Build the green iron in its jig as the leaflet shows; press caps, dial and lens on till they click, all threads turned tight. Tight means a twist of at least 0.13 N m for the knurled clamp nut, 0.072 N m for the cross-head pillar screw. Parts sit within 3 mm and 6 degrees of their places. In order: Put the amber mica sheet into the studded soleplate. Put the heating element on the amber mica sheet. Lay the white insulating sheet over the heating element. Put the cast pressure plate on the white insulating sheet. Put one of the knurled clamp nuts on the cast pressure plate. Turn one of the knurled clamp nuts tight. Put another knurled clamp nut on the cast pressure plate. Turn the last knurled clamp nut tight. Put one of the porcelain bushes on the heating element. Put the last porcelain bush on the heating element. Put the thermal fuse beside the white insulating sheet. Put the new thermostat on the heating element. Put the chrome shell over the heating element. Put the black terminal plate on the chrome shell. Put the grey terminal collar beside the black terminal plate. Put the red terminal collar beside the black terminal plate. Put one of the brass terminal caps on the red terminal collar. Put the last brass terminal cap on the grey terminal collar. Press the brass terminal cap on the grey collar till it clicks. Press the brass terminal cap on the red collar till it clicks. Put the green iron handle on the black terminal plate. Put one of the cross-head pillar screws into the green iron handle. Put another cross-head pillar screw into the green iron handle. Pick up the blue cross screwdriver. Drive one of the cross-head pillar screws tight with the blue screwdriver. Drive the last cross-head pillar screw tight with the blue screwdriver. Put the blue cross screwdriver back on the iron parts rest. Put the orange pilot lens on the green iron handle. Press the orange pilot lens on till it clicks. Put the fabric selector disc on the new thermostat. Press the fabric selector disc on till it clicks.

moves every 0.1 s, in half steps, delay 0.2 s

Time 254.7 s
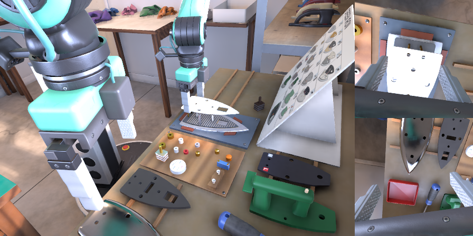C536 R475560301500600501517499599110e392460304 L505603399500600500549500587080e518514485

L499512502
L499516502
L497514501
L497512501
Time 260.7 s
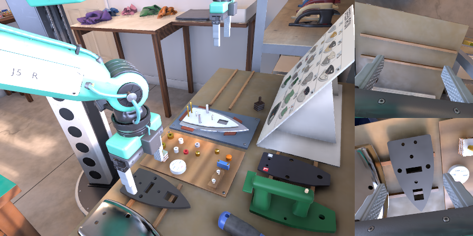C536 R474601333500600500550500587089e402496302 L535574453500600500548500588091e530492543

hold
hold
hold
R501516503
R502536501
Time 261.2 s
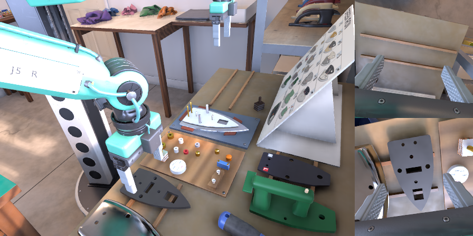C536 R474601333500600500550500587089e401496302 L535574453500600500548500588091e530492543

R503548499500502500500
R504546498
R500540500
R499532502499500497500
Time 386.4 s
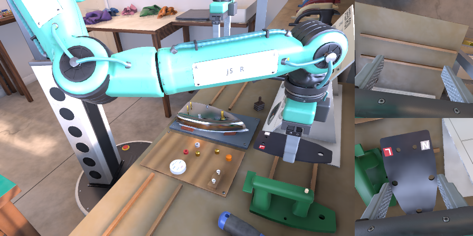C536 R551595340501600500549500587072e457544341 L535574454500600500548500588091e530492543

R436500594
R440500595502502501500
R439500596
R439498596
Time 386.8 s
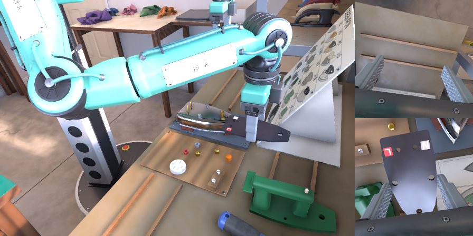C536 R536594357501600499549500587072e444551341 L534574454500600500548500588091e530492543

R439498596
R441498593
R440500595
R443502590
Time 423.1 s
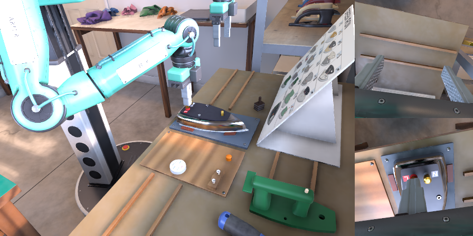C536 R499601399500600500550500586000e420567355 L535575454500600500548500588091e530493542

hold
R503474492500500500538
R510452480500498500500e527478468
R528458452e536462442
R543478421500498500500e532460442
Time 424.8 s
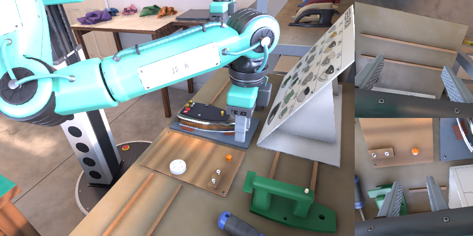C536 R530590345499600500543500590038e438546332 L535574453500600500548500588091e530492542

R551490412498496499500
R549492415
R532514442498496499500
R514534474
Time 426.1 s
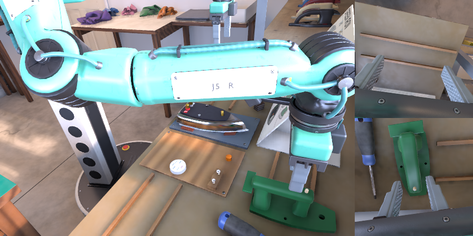C536 R546594317500600500539500592038e453538332 L535574453500600500548500588091e530492543

hold
hold
R496514500501504498500
R491530499503508499500
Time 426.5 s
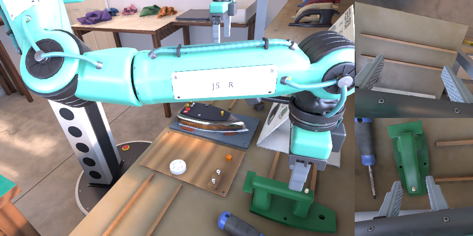C536 R546594317500600500539500592038e453538332 L535574453500600500548500588091e530492543

R493534500
R499530502
R498528503
R498526503
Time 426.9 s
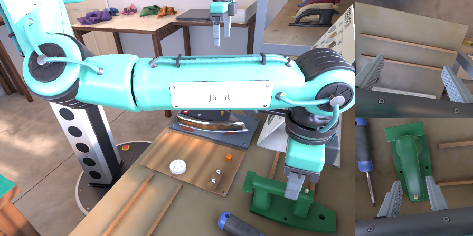C536 R545600317500600501542499591038e453540333 L535574453500600500548500588091e530492543

R497516501
hold
hold
hold
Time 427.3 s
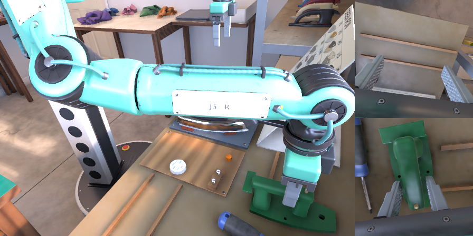C536 R545605317500600501542499591038e453541335 L535574453500600500548500588091e530492543

hold
R498498503498500499479
hold
hold
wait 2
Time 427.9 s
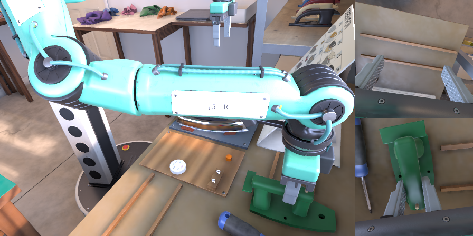C536 R545605317500600500542499591025e453541335 L535574453500600500548500588091e530492543

hold
R499464502
R498430503
R494406513500502500500
R485408531
R473434561
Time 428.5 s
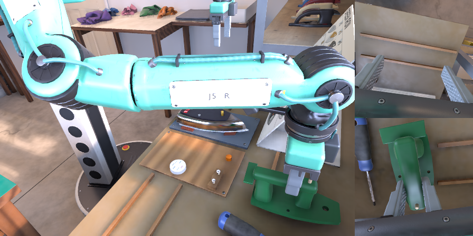C536 R545596317500600500542500591025e452540333 L535574453500600500548500588091e530492543

R462466587502502501500e471516498
R456488600502504501500e468524506
R455492602
R454496603502504501500
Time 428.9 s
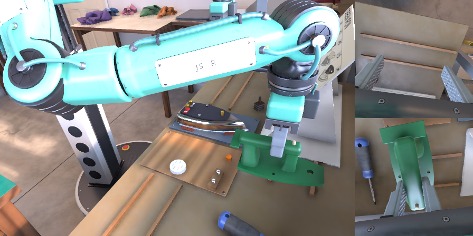C536 R539585331500600500544500590025e447540330 L535574454500600500548500588091e530492543

R454496603
R455496604500504500500
R457494603e490518512
R455494602502502501500e497502501
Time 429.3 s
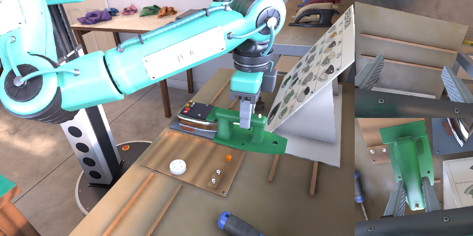C536 R530584351500600500546500589025e440546333 L535574454500600500548500588091e530492543

R455494602502504501500e503492492
R455494602e509490494
R456494600e517492499
R455494602502502501500e522492502
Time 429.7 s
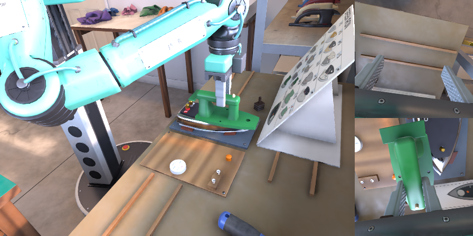C536 R520583373500600500548500587025e438548334 L535574454500600500548500588091e530492542

R456498595502504501500e522504514
R467516571e511516521
R483534539
R493528515
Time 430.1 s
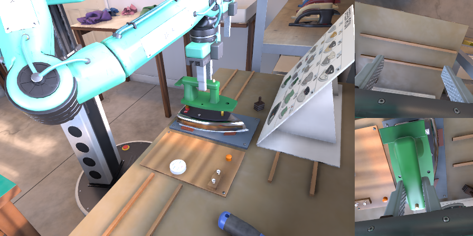C536 R512583393500600500550500587025e441547334 L535574454500600500548500588091e530492542

R497510505500500500500
hold
hold
hold
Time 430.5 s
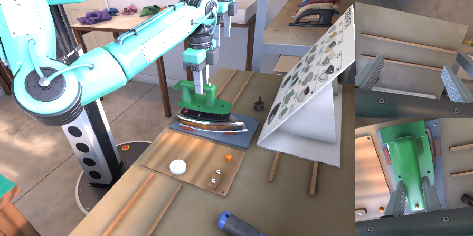C536 R510588395499600500550500587025e440550337 L535574454500600500548500588091e530492542

hold
R498498499
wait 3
R499504502500502500500
R499510502
R497512501
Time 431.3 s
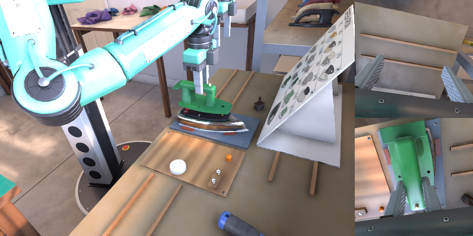C536 R510588395500600500550500587025e440550336 L535574454500600500548500588091e530492542

R497510501
R496512502
R498514503
R499512502
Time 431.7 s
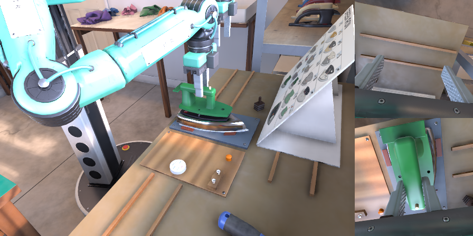C536 R510591395499600500551500586025e439550337 L535574454500600500548500588091e530492542

R499508502
R497504501
hold
hold
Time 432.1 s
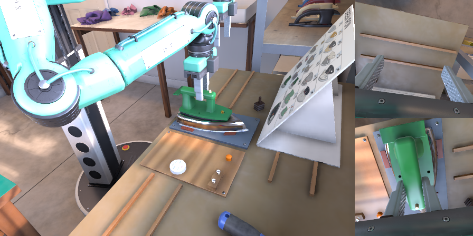C536 R510593395499600501551500586025e438551337 L535574454500600500548500588091e530492542

hold
R499498502500500500513
hold
hold
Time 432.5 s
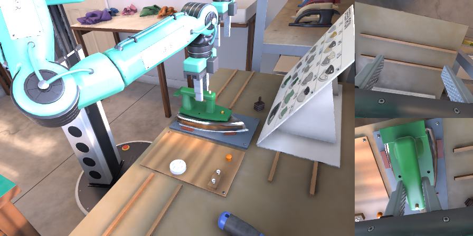C536 R510594395500600500551500586027e438551337 L535574454500600500548500588091e530492542

hold
R497482501
R499452502
R501440484500506500500
R502456456500518500500
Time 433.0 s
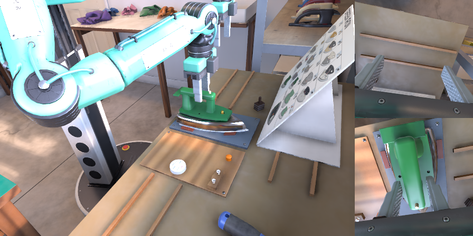C536 R510593395500600501551500586038e438551337 L535574454500600500548500588091e530492542

R502476426499530502500
R503490405499538502500
R503496393500542500500
R506500390498544499500
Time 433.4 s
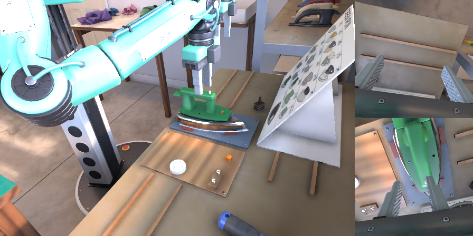C536 R511584387499600500561500580038e437547333 L535574454500600500548500588091e530492542

R506500393498544499500
R506498393498544499500e471472470
R504502392498546499500
R505506394498548499500
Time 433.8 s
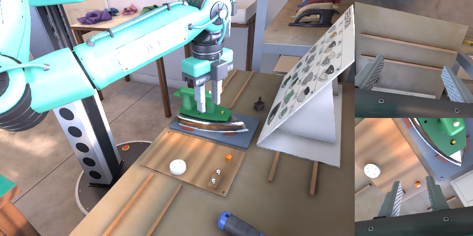C536 R512583364500600501582500557038e429542326 L535574453500600500548500588091e530492543

R502532414497540501500
R502566444
R498586477
R498580496
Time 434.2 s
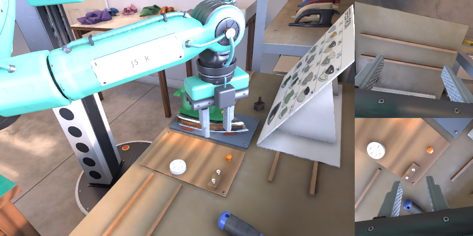C536 R514586342500600500596500527038e423538321 L535574453500600500548500588091e530492543

R499554502
R498524503
hold
hold
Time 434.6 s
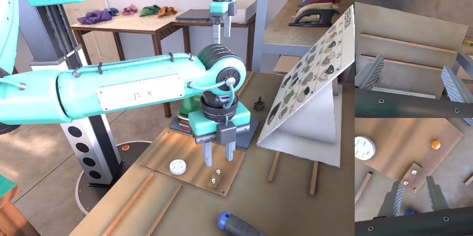C536 R514602339499600500597501526038e422542325 L535574454500600500548500588091e530492543

hold
hold
R500518504500500500479
R500536504
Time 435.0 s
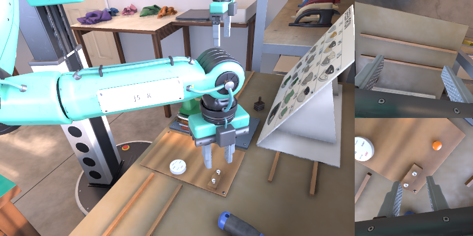C536 R514603339499600500597501526038e422543325 L535574453500600500548500588091e530492542

R498542506
R498534503
R499518502
hold
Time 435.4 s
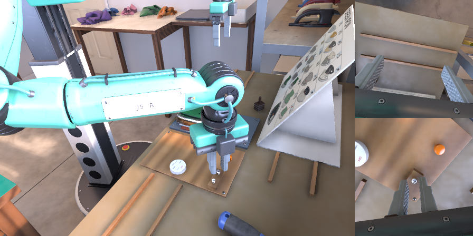C536 R514611339499600500597501526017e422545327 L535574453500600500548500588091e530492543

R499496502501500498500
hold
hold
R499498502498500499483
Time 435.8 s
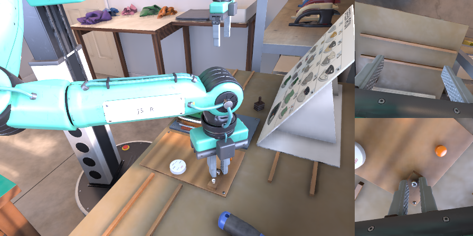C536 R514612339500600500597500526017e422546327 L535574453500600500548500588091e530492542

hold
hold
hold
hold
hold
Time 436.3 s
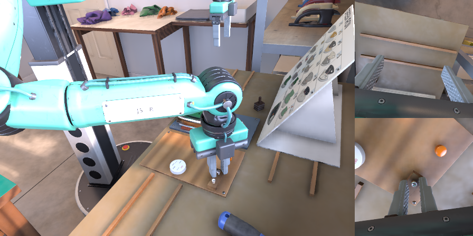C536 R514612339500600500597500526017e422546327 L535574453500600500548500588091e530492542

hold
hold
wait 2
R498464503
R499428502
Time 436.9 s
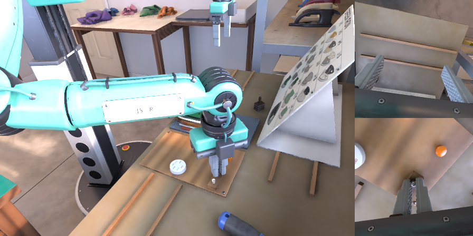C536 R514612339500600500597500526008e422546327 L535574453500600500548500588091e530492542

R500400500
R500392507502502501500e512468474
R500390526502504501500
R500406549502510501500
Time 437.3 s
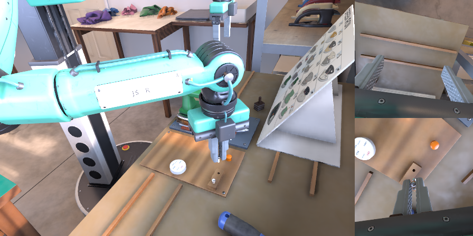C536 R514597339501600500597500526008e421542324 L535574453500600500548500588091e530492542

R499440580499526502500
R500470604499540502500
R500490616500544500500e542528534
R502496617500542500500e547508520
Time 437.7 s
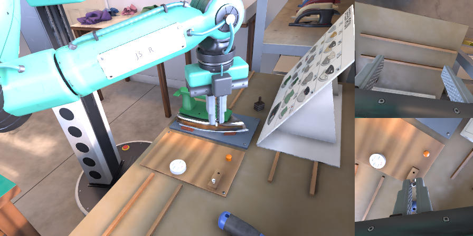C536 R514581351500600500599500512008e425540323 L535574453500600500548500588091e530492543

R500498616502542501500e551504520
R499500618503542499500e551518535
R499498618501540498500e549534554
R499502618500540500500e545548571
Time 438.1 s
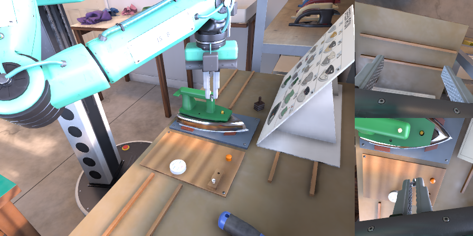C536 R515580375499600500598501481008e435544329 L535574454500600500548500588091e530492542

R499518606502536501500
R498540589502530501500
R497564553501518498500
R497576519
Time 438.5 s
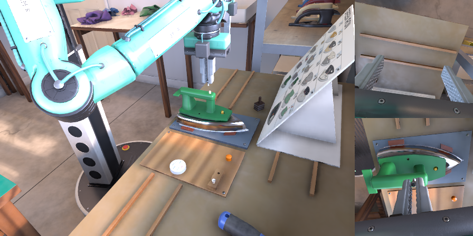C536 R515583398499600501589501455008e443553342 L535574454500600500548500588091e530492542

R494564494e474518512
R491544487500500500500
R493524493
hold
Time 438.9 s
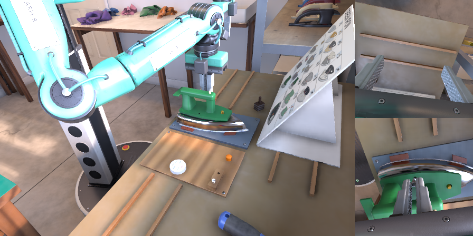C536 R514597402499600501587501450008e440559349 L535574454500600500548500588091e530492542

hold
hold
hold
R497504498
R498510496499500497500
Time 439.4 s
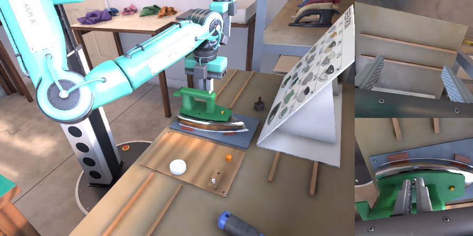C536 R514599401499600501587501450008e438560349 L535574454500600500548500588091e530492542

R498510496
R498506499
R497504501
hold
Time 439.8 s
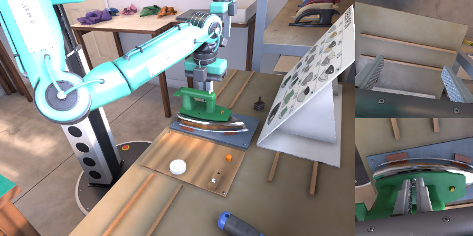C536 R514601401500600501587500450008e437560349 L535574454500600500548500588091e530492542

hold
hold
R499502502
R499506502
hold
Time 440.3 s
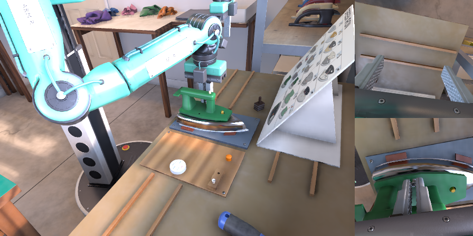C536 R514602401500600501587500450008e437560349 L535574454500600500548500588091e530492542

hold
R497500501
R497498501
R497500501
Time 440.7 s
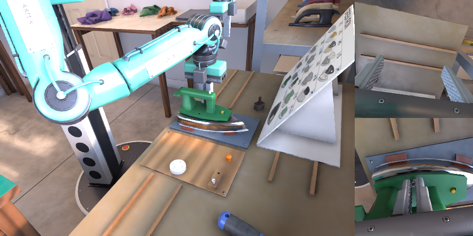C536 R514602401501600501587500450008e437560349 L535574454500600500548500588091e530492542

R497502501
hold
hold
hold
R497500501
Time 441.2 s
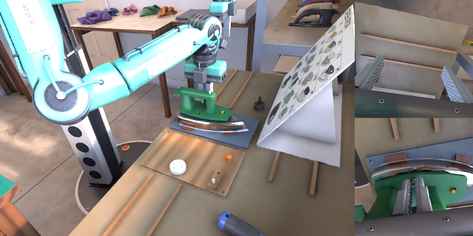C536 R514602401501600501587500450008e436560349 L535574454500600500548500588091e530492542

R497498501
hold
R499502502
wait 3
R499500502
R499498502
R499500502
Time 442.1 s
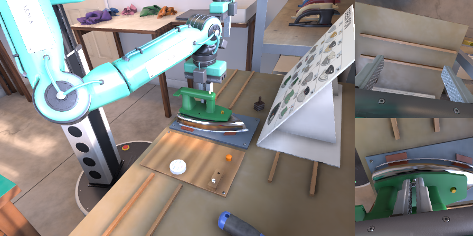C536 R514602401500600501587500450008e437560349 L535574454500600500548500588091e530492542

R499502502
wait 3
R499500502
R500498500
R500500500
R500502500
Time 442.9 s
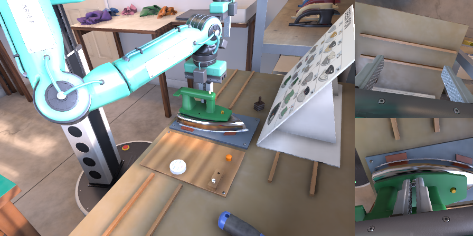C536 R514602401500600501587500450008e437560349 L535574454500600500548500588091e530492542

hold
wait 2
R497500501
R496498502
R496500502
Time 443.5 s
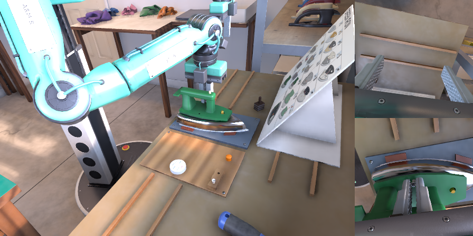C536 R514602401500600501587500450008e437560349 L535574454500600500548500588091e530492542

R497502501
hold
hold
hold
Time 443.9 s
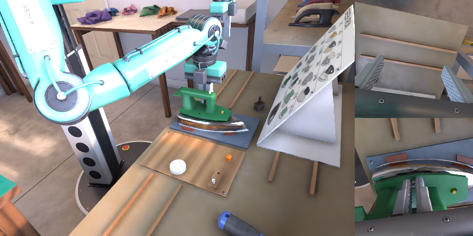C536 R514602401500600501587500450008e436560349 L535574454500600500548500588091e530492542

hold
R499502502
R499506502500500500500
hold
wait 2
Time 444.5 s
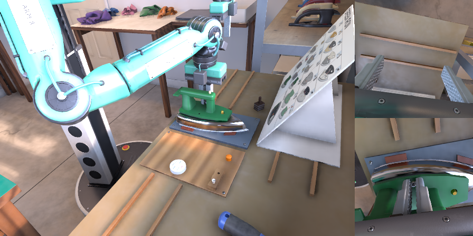C536 R514603401500600501587501450008e436560350 L535574454500600500548500588091e530492542

R499498502500500500510
R499498502500500500509
hold
hold
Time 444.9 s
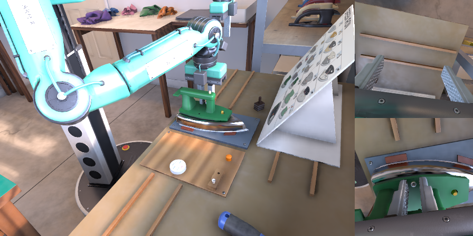C536 R514603401500600501587501450018e436561350 L535574454500600500548500588091e530492542

R497482501
R498452499e514490492
R498422499e524484489
R498406499e530482490
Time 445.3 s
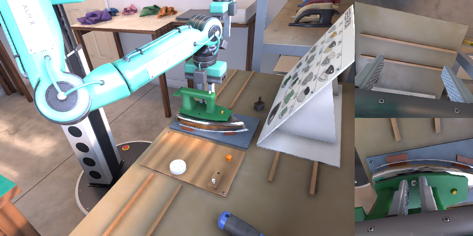C536 R514601401500600501587501450017e436560350 L535574454500600500548500588091e530492542

R498418480500488500500e524476477
R497454448500466500500
R495482419500444500500
R492496396499432502500
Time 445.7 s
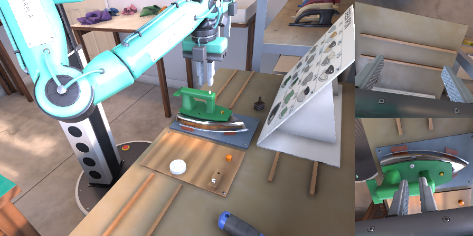C536 R514584398501600501590500456017e441557346 L535574454500600500548500588091e530492542

R493498387499428502500
R493498387500426500500
R492498389500424500500
R492498389500424500500
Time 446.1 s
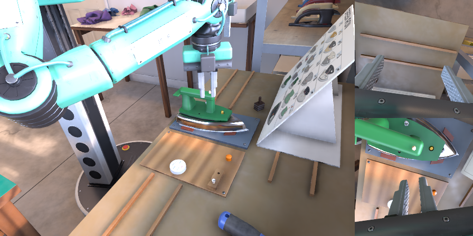C536 R513583377499600501600500503017e436545330 L535574453500600500548500588091e530492542

R494498390500426500500
R493498387498424499500
R493502394498424499500
R494508409500426500500
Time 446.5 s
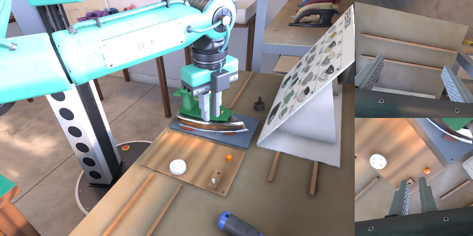C536 R512583353499600501583500555017e427531317 L535574454500600500548500588091e530492542

R494530430500444500500
R494564454498470499500
R495584478
R497580493
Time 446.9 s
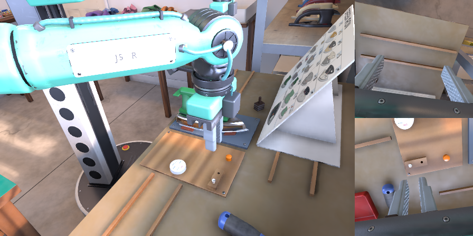C536 R511588335500600500551500586017e422521311 L535574453500600500548500588091e530492543

R499558502
R497526505
hold
hold
